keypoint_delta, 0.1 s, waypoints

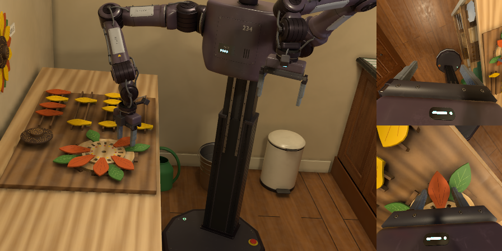R -151 925 1601, 0 100 0, 75 0 -66, 63. L 333 559 1304, 0 100 0, -93 0 37, 110. Base. Camera 980, 5 46 88, 99 -10 0

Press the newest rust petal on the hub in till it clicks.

R496483496529501472470501526 L500500501500500499500500499 B500500500
